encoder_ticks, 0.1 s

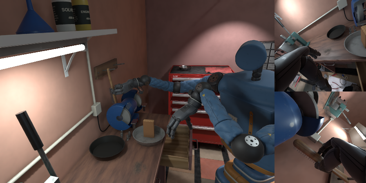R joints 54 63 -21 95 45 -34 -67, 716 -514 410, 81 -58 -9, 57 81 -8, 22, tips 17 26 123, 25 65 125, 6 65 124, -14 43 57. L joints 93 4 -69 109 47 -116 86, 496 -47 316, 0 0 -100, -100 0 0, 96, tips 17 13 122, 29 -106 123, 6 -107 125, -18 -107 121. Torso joints 215. Camera 903 599 790, -28 -90 -34, -95 32 -5
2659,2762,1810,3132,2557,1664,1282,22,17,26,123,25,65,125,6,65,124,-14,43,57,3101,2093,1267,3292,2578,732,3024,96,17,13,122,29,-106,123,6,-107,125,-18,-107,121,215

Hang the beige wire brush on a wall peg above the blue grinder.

2644,2732,1833,3133,2516,1672,1322,7,20,56,113,24,49,119,6,52,118,-13,43,57,3101,2093,1267,3292,2578,732,3024,96,17,13,122,29,-106,124,6,-107,125,-18,-107,121,215
